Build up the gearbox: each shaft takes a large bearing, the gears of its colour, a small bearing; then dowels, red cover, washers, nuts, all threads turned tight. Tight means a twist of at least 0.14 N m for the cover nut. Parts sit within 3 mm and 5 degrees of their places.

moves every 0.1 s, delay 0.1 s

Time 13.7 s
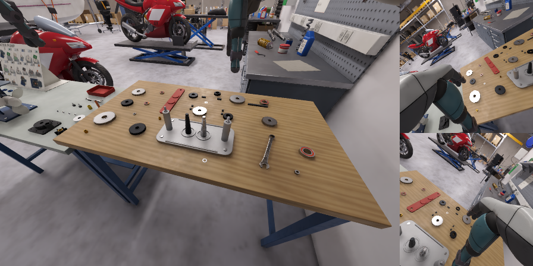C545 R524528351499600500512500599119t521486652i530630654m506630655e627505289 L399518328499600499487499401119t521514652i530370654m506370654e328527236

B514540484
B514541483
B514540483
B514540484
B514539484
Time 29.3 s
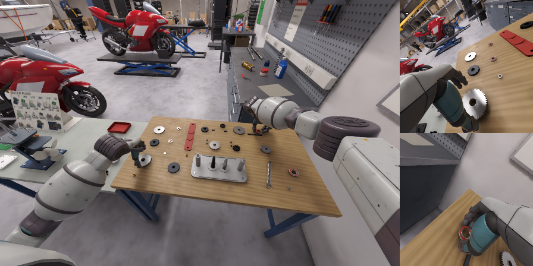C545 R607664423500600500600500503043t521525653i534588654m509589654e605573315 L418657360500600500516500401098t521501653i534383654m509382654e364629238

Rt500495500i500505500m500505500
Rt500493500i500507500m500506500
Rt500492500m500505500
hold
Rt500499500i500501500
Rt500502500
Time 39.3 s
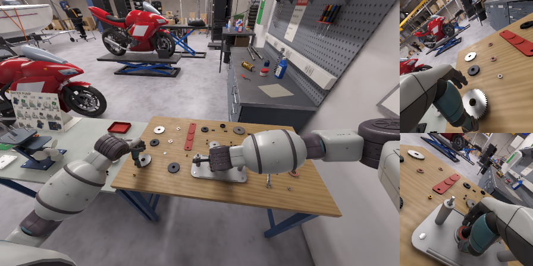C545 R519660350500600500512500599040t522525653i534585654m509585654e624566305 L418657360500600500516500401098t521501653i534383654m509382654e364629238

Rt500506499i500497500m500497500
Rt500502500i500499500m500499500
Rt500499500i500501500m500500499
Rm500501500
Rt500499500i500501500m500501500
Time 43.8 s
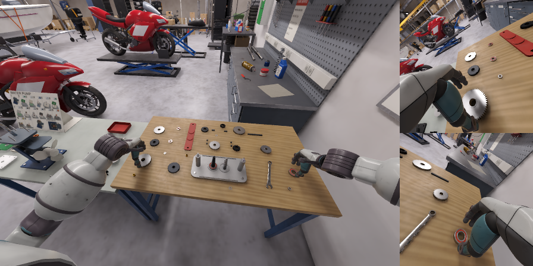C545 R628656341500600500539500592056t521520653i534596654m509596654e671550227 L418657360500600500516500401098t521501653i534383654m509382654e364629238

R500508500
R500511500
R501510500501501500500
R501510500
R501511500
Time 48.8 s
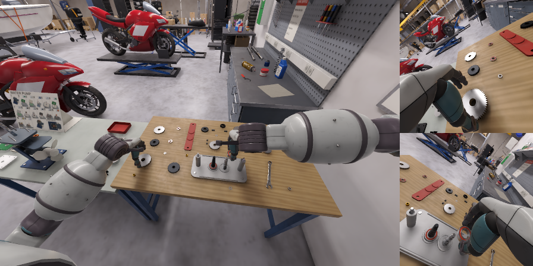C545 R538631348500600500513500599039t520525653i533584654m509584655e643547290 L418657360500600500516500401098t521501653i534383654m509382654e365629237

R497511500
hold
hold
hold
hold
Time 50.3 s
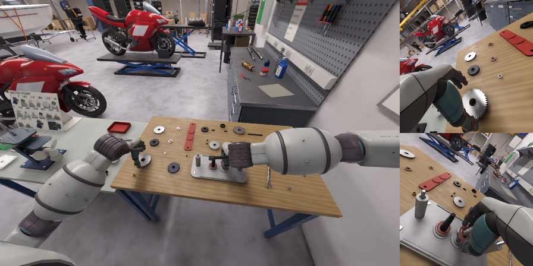C545 R534653348500600500512500599039t520525653i533584654m509584655e638560294 L418657360500600500516500401098t521501653i534383654m509382654e364629237

R500508500
R500508499
R500508500
R500507500
R500505500
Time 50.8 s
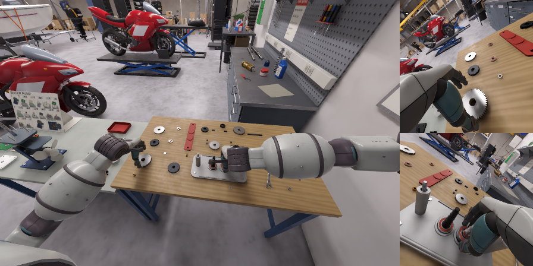C545 R535658348500600500512500599039t520525653i533584654m509585655e637564294 L418657360500600500516500401098t521501653i534383654m509382654e364629238

hold
hold
Rt501506499i500498500m500496499
Rt500502500i500499500m500499500
Rt500499500i500501500m500501500
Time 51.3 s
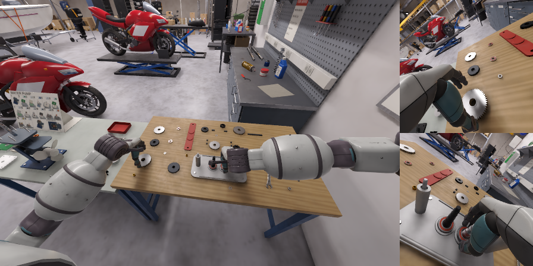C545 R535660348500600500512500599039t520524653i533584654m509584655e637564294 L418657360500600500516500401098t521501653i534383654m509382654e364629238

hold
Rt500499500i500501500
Ri500502500m500502500
Rt500497500i500504500m500504500
Rt501494500i500508500m500511500
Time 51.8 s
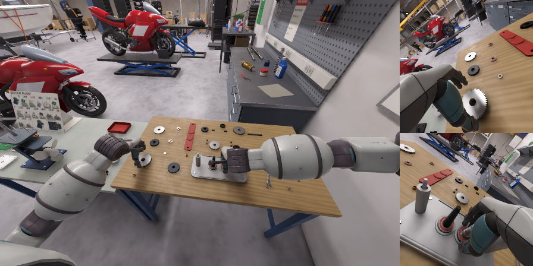C545 R535660348500600500512500599042t520523653i533585654m509585654e637564294 L418657360500600500516500401098t521501653i534383654m509382654e364629238

Rt501496500i500508500m500513500
Rt501499500m500508500
Rt501502500m500501500
Rm500498500
hold
hold
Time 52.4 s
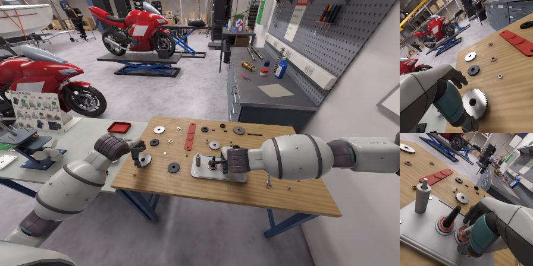C545 R535660348500600500512500599055t521520653i533595654m509596654e637564294 L418657360500600500516500401098t521501653i534383654m509382654e364629238

R500488500t500504500i500497500m500497500
R500474500t500502500i500500501m500499500e503484501
R500457500t500505499i500498500m500498500e505473500
R500449499500500499500t500502500i500498500m500498500e505469500
R500442501t500502500m500499500e505467498
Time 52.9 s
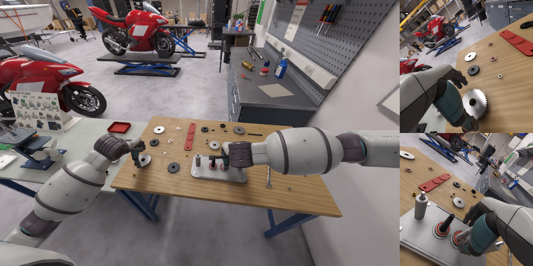C545 R535648348500600501512500599048t521524653i533593655m509594654e638559294 L418657360500600500516500401098t521501653i534383654m509383654e364629237

R500445505499501500500t500505499i500497499m500497499e504468499
R502458522t500500499i500499500m500499500e499475502
R503476539499502500500t500499500e494484507
R505497552e488495512
R505510556500502500500e486503514
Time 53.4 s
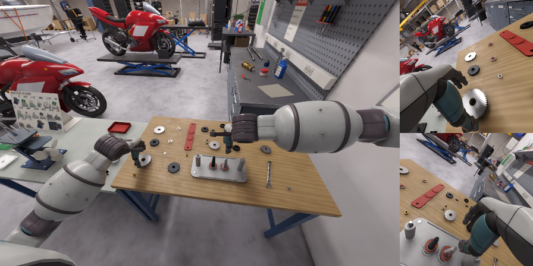C545 R535628359500600500515500599045t521525653i533591655m509592654e639546295 L418657360500600500516500401098t521501653i534383654m509382654e364629238

R506518557e484508515
R506517557501502500500e482508516
R507518556e481509517
R506520556501502500500e479512517
R506520556e478512517
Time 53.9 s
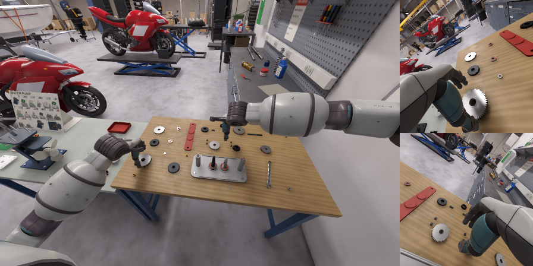C545 R538636386500600499517501599046t521525653i533591655m509592654e631548302 L418657360500600500516500401098t521501653i534383654m509382654e364629238

R506518557502502500500e475511518
R506520556e473513519
R506519556501502500500e471515519
R506517557e468514519
R506519556502502500500e465516519
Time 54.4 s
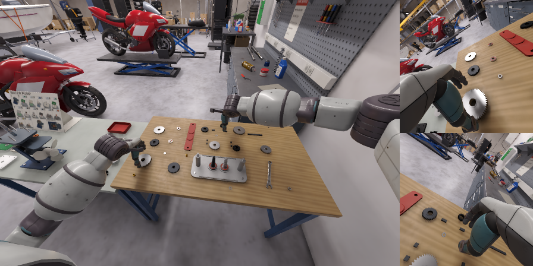C545 R541645417500600498520502598046t521525653i533591655m509592654e615555314 L418657360500600500516500401098t521501653i534383654m509382654e364629238

R505520552e464517518
R505520547502502500500e465518516
R503520533
R502518520
R501510508
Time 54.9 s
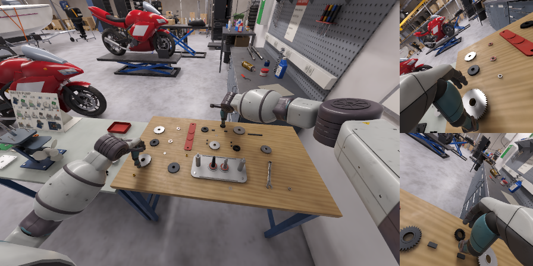C545 R543654436500600499522501597046t521525653i533591655m509592654e601561320 L418657360500600500516500401098t521501653i534383654m509382654e364629237

hold
R500501499
hold
hold
hold
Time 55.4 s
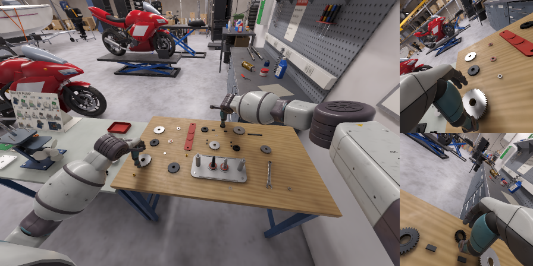C545 R543656438500600500522500597046t521525653i533591655m509592654e599563320 L418657360500600500516500401098t521501653i534383654m509382654e364629238

R500504501
R501507500
R500510500
R500510501
R500511500
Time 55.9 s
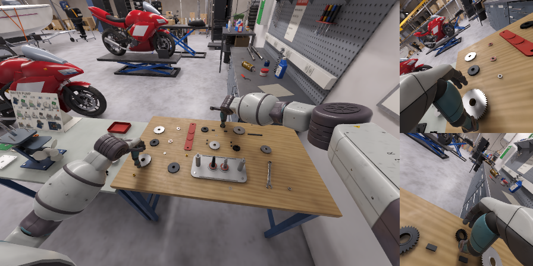C545 R543658438500600500522500597046t521525653i533591655m509592654e598565320 L418657360500600500516500401098t521501653i534383654m509382654e364629237

R501513500
R501512500
R500511500
R500507500
hold
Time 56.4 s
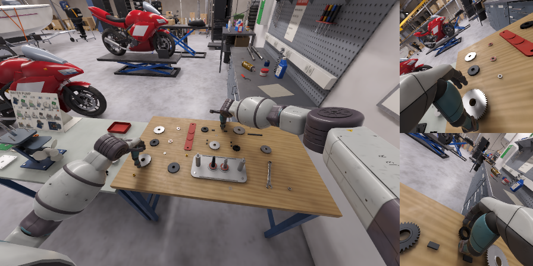C545 R544664438500600500522500597046t521525653i533591655m509592654e597568320 L418657360500600500516500401098t521501653i534383654m509382654e364629237

hold
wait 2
Rt500503500i500496500m500497500
Rt500504500i500495500m500495500
R500502500500500499500i500495500
Rt500505500i500495500m500495500
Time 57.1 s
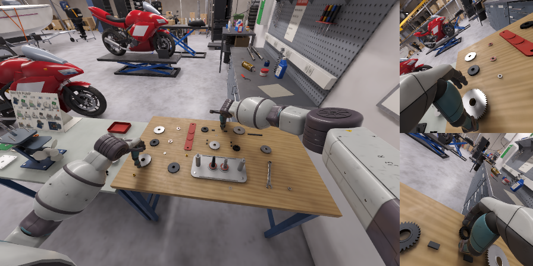C545 R543664438500600500522500597041t521526653i533587655m509588654e596569321 L418657360500600500516500401098t521501653i534383654m509382654e364629238

Ri500495500m500495500
Rt500504500i500495500m500495500
R501502500t500505500i500495500m500495500
Rt500505500i500495500m500495500
Rt500506500i500494500m500495500
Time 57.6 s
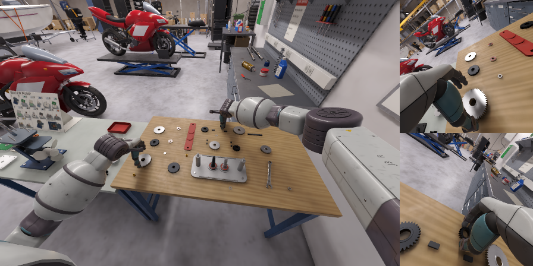C545 R543664438500600500522500597030t521529653i533580655m509581654e596569321 L418657360500600500516500401098t521501653i534383654m509382654e364629238

Rt500504499i500499499m500499499
Rt501508498i500498499m500498499
Rt501513497i499496498m500496498
Rt501514497i499495498
Ri499494498m500494498
hold
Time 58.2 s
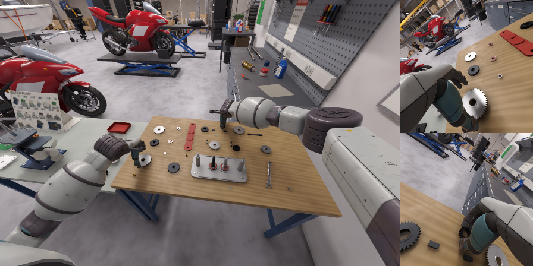C545 R544664438500600500522500597027t521531653i534578654m509580654e596569321 L418657360500600500516500401098t521501653i534383654m509382654e364629238

Ri499494499
hold
R500500500
R500493497e504492500
R498483492e511485498
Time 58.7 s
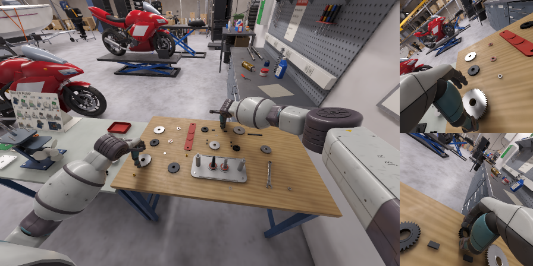C545 R544664438500600500522500597027t521531653i534578655m509579654e596569321 L418657360500600500516500401098t521501653i534383654m509382654e364629238

R494474479500499500500e522480494
R489473463e530480490
R486478451500498500500e533483487
R485480447e532484486
R484485445499498500500e528487486
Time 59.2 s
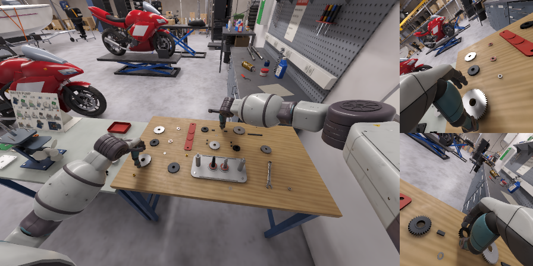C545 R540654425501600501521499598027t521531653i534578655m509579654e607560317 L418657360500600500516500401098t521501653i534383654m509382654e364629237

R484485445498498500500e525489487
R484485445498498500500e522489487
R484484444498498500500e519490488
R484484444499498500500e517490489
R484484444499498500500e514491491
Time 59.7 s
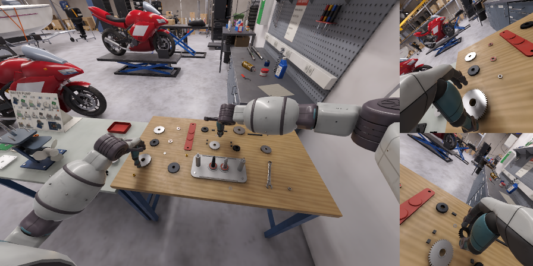C545 R531645395501600501518499598027t521531653i534578655m509579654e622554309 L418657360500600500516500401098t521501653i534383654m509382654e364629237

R484486445498498500500e512492492
R484485445498498500500e510493493
R484484445498498500500e508493495
R483485445499498500500e505495497
R484487448499498500500e502496499
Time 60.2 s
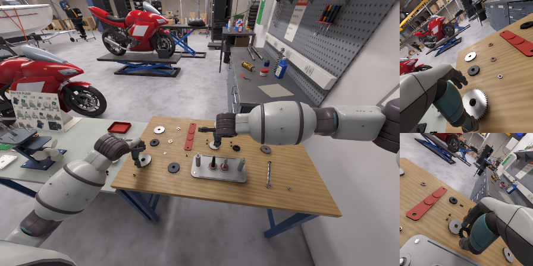C545 R525638370500600501515499599027t521531653i534578655m509579654e626551306 L418657360500600500516500401098t521501653i534383654m509382654e364629237

R486490454e500497500
R490499467
R494505480498499499500
R497506491
hold
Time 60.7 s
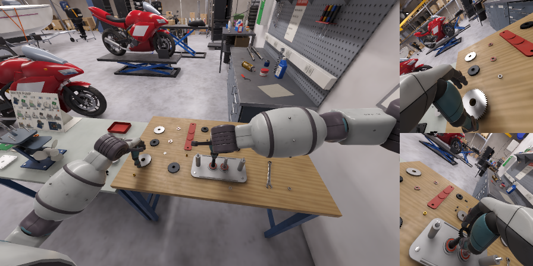C545 R519635351500600501513499599027t521531653i534578655m509579654e627552306 L418657360500600500516500401098t521501653i534383654m509383654e364629238

R500500500
hold
hold
R500502500 L502505500
R501506500 L505511500
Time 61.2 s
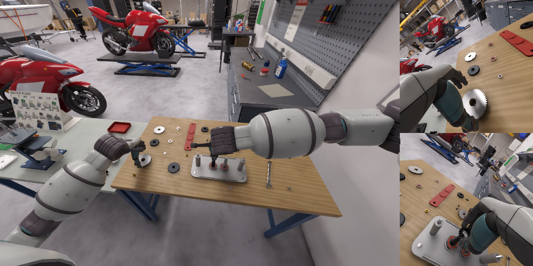C545 R519635350501600500512500599027t521531653i534578655m509579654e626552306 L418657360500600500516500401098t521501653i534383654m509383654e364629238

R501520500 L504515499
R501532500e497518500 L502513500
R500541499e495522501 L500512500
R500539500e495521500 L500511500
R499529500e497517500
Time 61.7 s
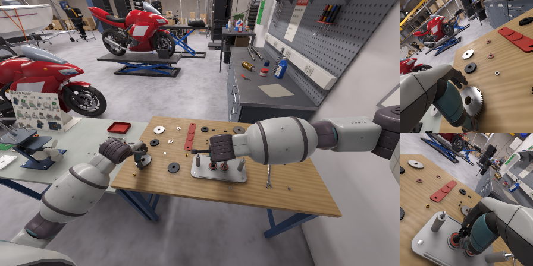C545 R519646350501600500512500599027t521531653i534578655m509579654e625558306 L419663360500600500516500401098t521501653i534383654m509382654e366631236

R500516500e498510500 L500503500
R500508500e500505500 L500500500
R500508499e500504499
R500508500e499504499
R500507500e499504499
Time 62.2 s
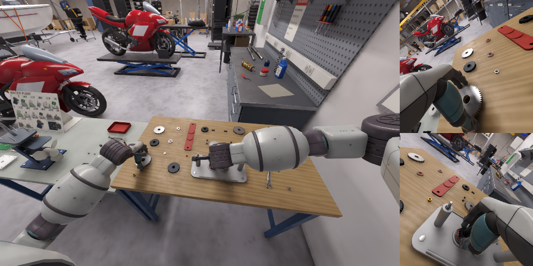C545 R519656350501600500512500599027t521531653i534578655m509579654e624564306 L419664360500600500516500401098t521501653i534383654m509382654e367631235

Re500504500
R500502500
hold
hold
hold
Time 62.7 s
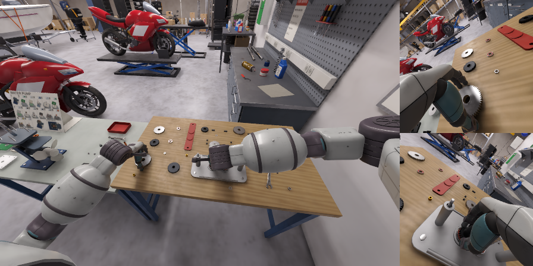C545 R519658350501600500512500599027t521531653i534578655m509579654e624565306 L419664360500600500516500401098t521501653i534383654m509382654e367631235

Rt501506499i500497499m500497499 Lt500496500i500505500m500504500
Rt500501500i500500501m500499500 Lt500494500i500506500m500505500
Rt500499500i500501500m500501500 Li500506500m500505500
Lt500495500i500506500m500505500
Rt500499500i500501500m500501500 Lt500495500i500506500m500505500
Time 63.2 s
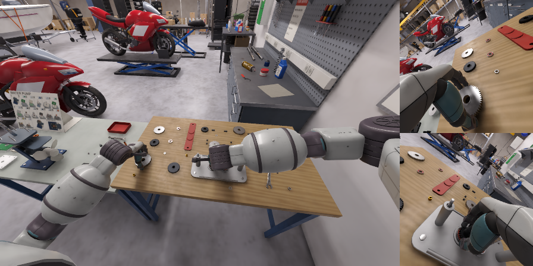C545 R519658350501600500512500599030t521529653i534579655m509580654e624565306 L419665360500600500516500401087t522496653i534389654m509388654e367631235

Ri500502500m500502500 Lt500495500i500501500m500505500
Rt500495500i500505500m500506500 Lt500499500i500502500m501500500
Rt500492500i500510500m500511500 Lt500489500i499507500m500505499
Rt500495500m500508500 Lt501477499i499513500m500510499
Rt500499500m500504500 Lt501469497i499517500m499515498
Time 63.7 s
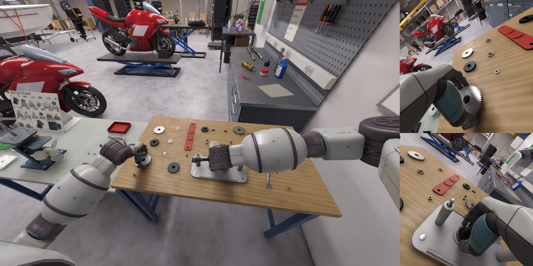C545 R519658350501600500512500599044t521523653i534587655m509589654e624565306 L419665360500600500516500401081t522492653i534391654m509391654e367631235

Rt500502500
Rt500503500m500499500 Lt502468497i499518499m500516498
hold
Rt500501500 Li498518499
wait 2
Le493493503
Le481480507
L500499500e472469511
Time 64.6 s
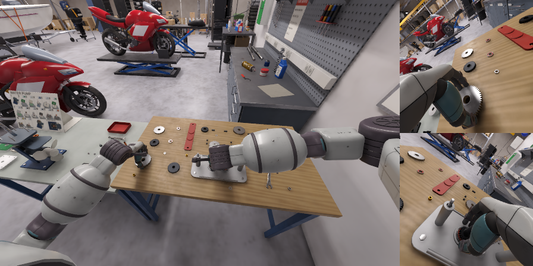C545 R519658350501600500512500599044t521526653i534590655m509590654e624565306 L419665360500600500516500401079t522491653i534393654m509392654e366631236

Le470465513
Le472464515
Le474464515
L501499501e477464515
Le479464516
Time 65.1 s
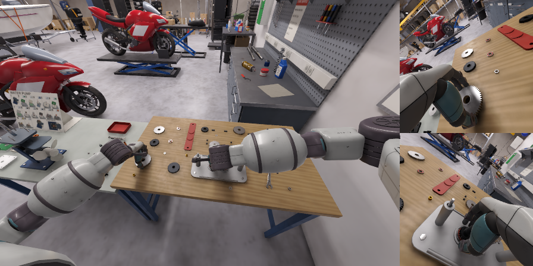C545 R519658350501600500512500599044t521526653i534590655m509590654e624565306 L419664360500600500516500401079t522492653i534393654m509392654e352614242

Le481465516
Le484467515
Le486469514
Le488470514
Le490472514
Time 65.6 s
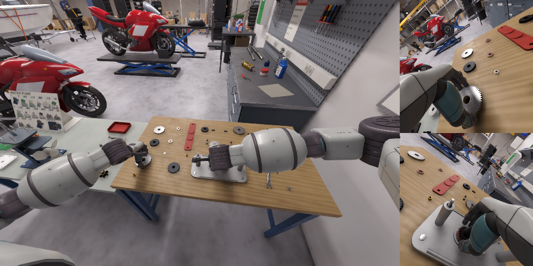C545 R519658350501600500512500599044t521526653i534590655m509590654e624565306 L419665360500600500516500401079t522492653i534393654m509392654e344598250

Le491473513
Le493476512
hold
Le498491504
hold
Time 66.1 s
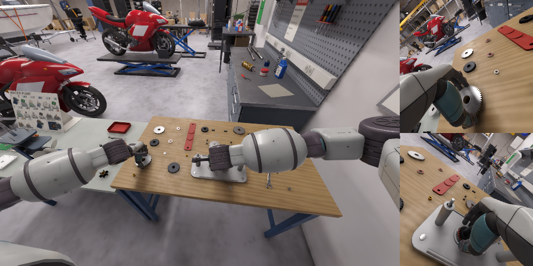C545 R519658350501600500512500599044t521526653i534590655m509590654e624565306 L419665360500600500516500401079t522492653i534393654m509393654e340586256

hold
hold
hold
R500488500 L501490499
R500474500e505484500 L504479499
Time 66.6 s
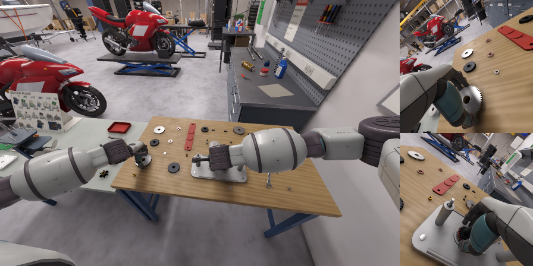C545 R519657350501600500512500599044t521526653i534590655m509590654e624564305 L419664360500600500516500401079t522492653i534393654m509393654e340585256

R500456500e507473500 L514466499500501500500
R502447499e508468499 L526460497500502500500
R509444504500501500500e513466494 L540464495500503500500
R519449510500502500500e518466489 L549472494500503500500
R534464519500503500500e526474480 L555479494499504500500
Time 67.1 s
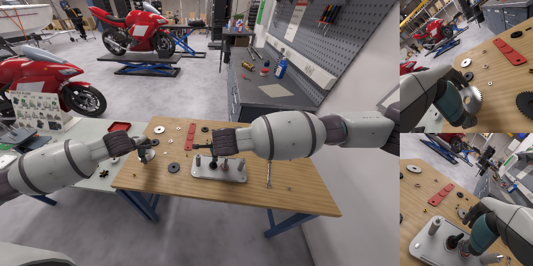C545 R521635351501600501513499599044t521526653i534590655m509590654e628553305 L431650359500600500513500401079t522492653i534393654m509393654e341586260

R545480525499503500500e530484474 L556480494499504500500
R553491529499503500500e531490470 L556480495500504500500
R553494529500503500500e529492471 L556480494500504500500
R553494529500503500500e526494472 L555481494500504501500
R553495529500503500500e523495473 L555480494500504501500
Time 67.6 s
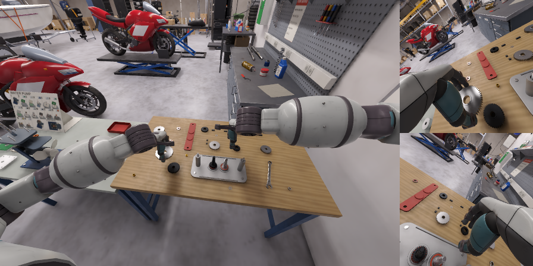C545 R544626364501600500518500598044t521526653i534590655m509590654e641544292 L458640356500600500507500400079t522492653i534393654m509393654e355602274

R553494530501504500500e520494475 L555479494500504500500
R553495529501504500500e518495477 L555481494499504500500
R553495528500503500500e515497480 L555484493499504500500
R553494529500503500500e513497482 L556486494500504500500
R553494529501503500500e511497484 L557490494500504500500
